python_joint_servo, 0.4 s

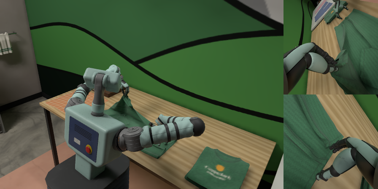R joints 99 70 -101 127 -137 73 -113, 439 -181 62, -27 0 -96, 96 0 -27, 70, tips 12 -2 104, 18 81 105, 3 80 105. L joints 70 62 -31 71 140 -109 -19, 581 289 207, 1 -2 -100, -21 98 -2, 0, tips 12 -31 106, 16 -42 105, 6 -43 107. Torso joints 199. Base. Camera -587 -801 1020, 70 55 -45, 63 -78 3
right.servo_j([1.734, 1.226, -1.756, 2.221, -2.393, 1.271, -1.971])
right.gripper.move(0.070)
right.move_thumb(0.012, -0.002, 0.104)
right.move_index(0.018, 0.081, 0.105)
right.move_middle(0.003, 0.080, 0.105)
left.servo_j([1.225, 1.084, -0.538, 1.246, 2.451, -1.897, -0.337])
left.gripper.move(0.000)
left.move_thumb(0.012, -0.031, 0.106)
left.move_index(0.016, -0.042, 0.105)
left.move_middle(0.006, -0.043, 0.107)
torso.move(0.199)
base.move(0.000, 0.000, 0.000)

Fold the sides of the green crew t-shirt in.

right.move_thumb(0.013, -0.001, 0.104)
right.move_middle(0.004, 0.080, 0.105)
left.servo_j([1.213, 1.093, -0.533, 1.266, 2.450, -1.889, -0.334])
left.move_thumb(0.014, -0.052, 0.097)
left.move_index(0.016, -0.030, 0.100)
left.move_middle(0.004, -0.034, 0.102)
